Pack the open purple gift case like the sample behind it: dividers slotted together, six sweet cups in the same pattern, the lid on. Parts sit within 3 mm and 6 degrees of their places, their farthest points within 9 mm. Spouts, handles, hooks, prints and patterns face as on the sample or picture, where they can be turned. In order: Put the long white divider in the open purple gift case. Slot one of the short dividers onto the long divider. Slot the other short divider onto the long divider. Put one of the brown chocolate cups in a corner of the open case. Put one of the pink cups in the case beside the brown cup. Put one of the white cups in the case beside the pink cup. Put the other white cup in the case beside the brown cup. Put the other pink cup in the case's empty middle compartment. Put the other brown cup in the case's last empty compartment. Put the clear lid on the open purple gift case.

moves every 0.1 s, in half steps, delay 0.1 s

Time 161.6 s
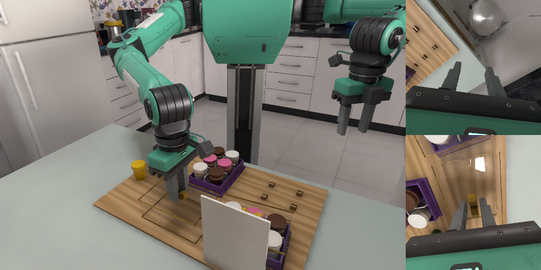C528 R483604368500600500446500416024e446540454 L587579392500600499599500516045e667515441

hold
R500498503500500500500
R500498503
hold
hold
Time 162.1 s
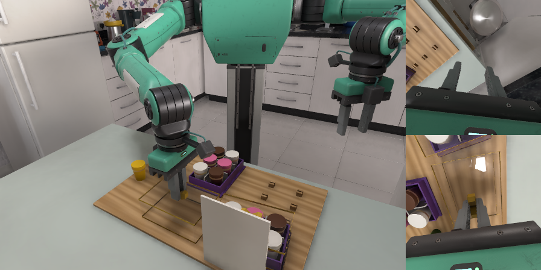C528 R483604368500600500446500416012e446540453 L587579392500600499599500516045e667515441

R498484503
R498462503
R499436504500496500500
R503414510500490500500
R510418520500474500500
R520442534498454499500
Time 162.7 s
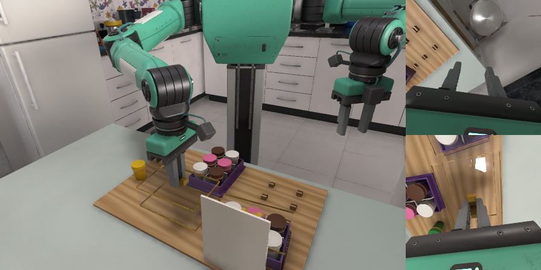C528 R484590369500600500451500413012e442532453 L587579392500600499599500516045e667515441

R528472547500442500500e480502510
R532484552500436500500
R533490553501436498500
R535492554500436497500
R534496556501436498500
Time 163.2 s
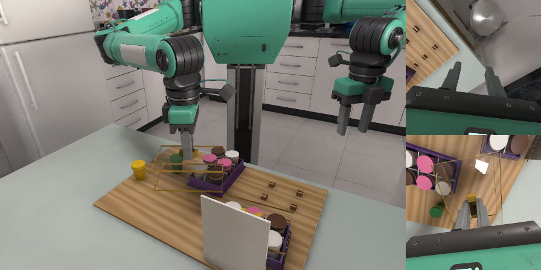C528 R492583381501600500502500400012e435532457 L587579392500600499599500516045e667515441

R534498556501436498500
R532500555501438498500
R532504555501438498500
R533506553501436498500
R533508553501436498500
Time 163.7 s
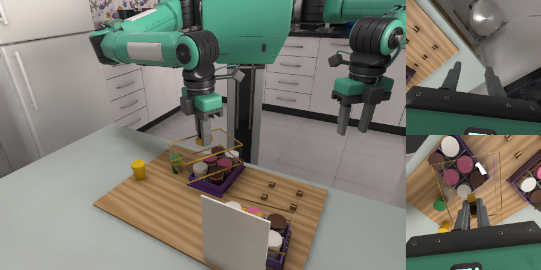C528 R500584395503600501556500417012e432533459 L587579392500600499599500516045e667515441

R530508548503444500500
R522508538502456501500
R513506524500472500500
hold
R499498504501496498500
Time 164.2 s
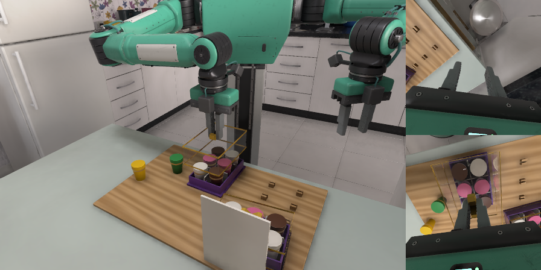C528 R506586404502600503584500446012e432534459 L587579392500600499599500516045e667515441

hold
R499498502500500500500
R499506502
R499516502
R499528502
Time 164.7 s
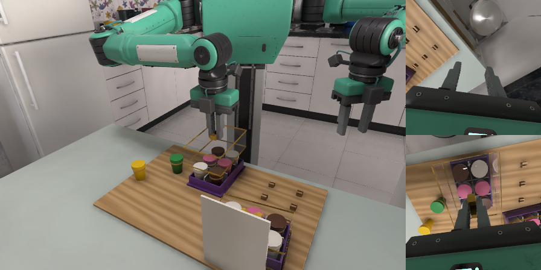C528 R506587404502600504584500446012e432535459 L587579392500600499599500516045e667515441

R499534502
R499532502
R499526502
R500516503
R501510506
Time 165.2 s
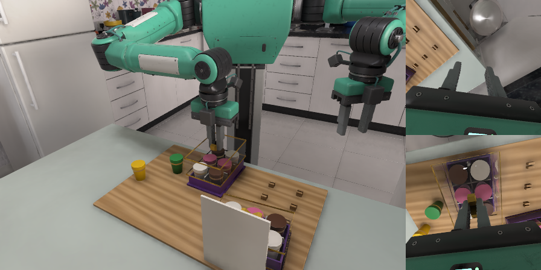C528 R506595404502600504584500446012e433538460 L587579392500600499599500516045e667515441

R501508508497500500500
R501510508496500502500
R501514506496500502500
R500518503496500502500
R500522503
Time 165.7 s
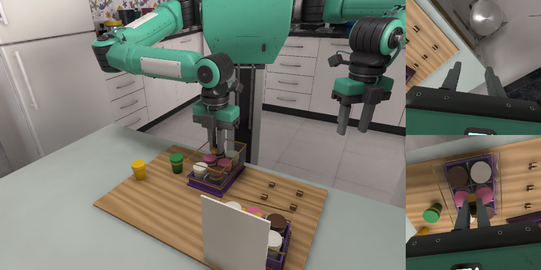C528 R507598404501600501584500446012e432539460 L587579392500600499599500516045e667515441

R499524504
R500522503
R499518502
hold
R499504504
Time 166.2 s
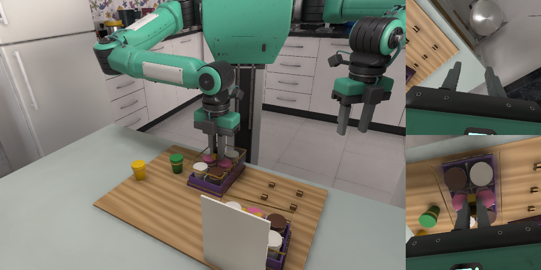C528 R507602404500600500584500446012e433541460 L587579392500600499599500516045e667515441

R499500504
hold
hold
R498498503
hold
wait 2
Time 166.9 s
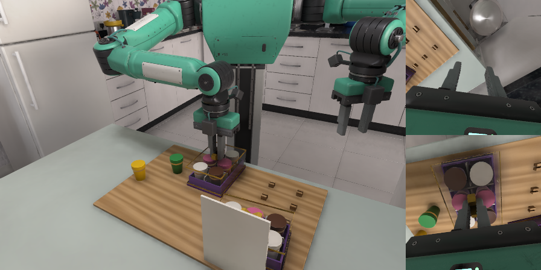C528 R507602404500600500584500446012e433541460 L587579392500600499599500516045e667515441

hold
hold
hold
hold
R499498502500500500528
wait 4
R499498504
hold
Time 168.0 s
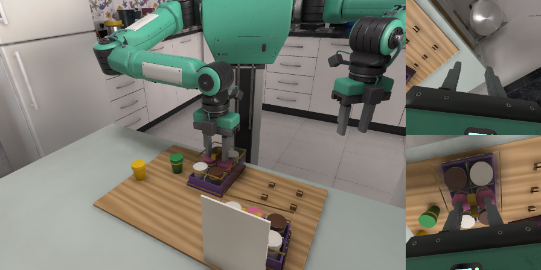C528 R507602404500600500584500446040e433541460 L587579392500600499599500516045e667515441

R499486504
R499466504
R493438510499498502500
R482414519499496502500
R467408533500494500500
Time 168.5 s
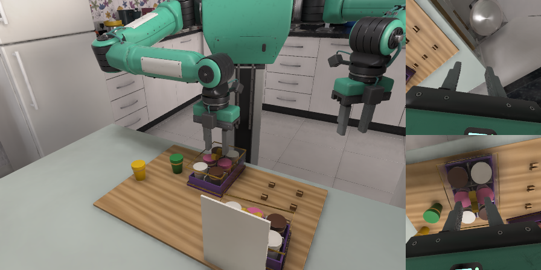C528 R507596405500600500585500447040e432538460 L587579392500600500599500516045e667515441

R455416546501494498500
R441438559500494500500
R431460569500496500500
R435484564500496500500
R448502552
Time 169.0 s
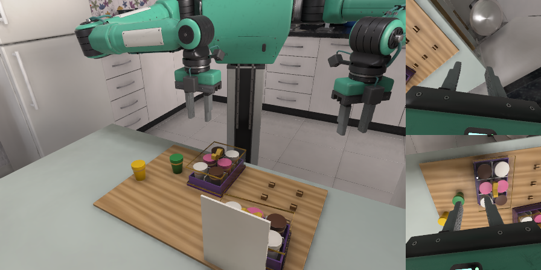C528 R494577417500600499587500451040e417529469 L587579392500600499599500516045e667515441

R470510532
R487506515502498501500
hold
hold
hold
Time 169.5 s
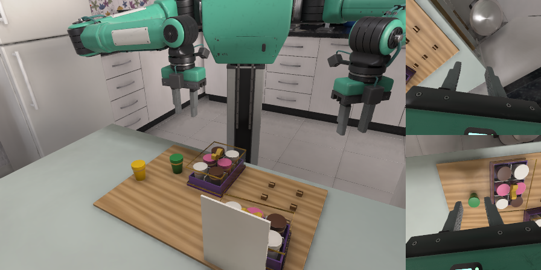C528 R487578424500600500588500453040e410530476 L587579392500600499599500516045e667515441

R500498503
hold
hold
hold
hold
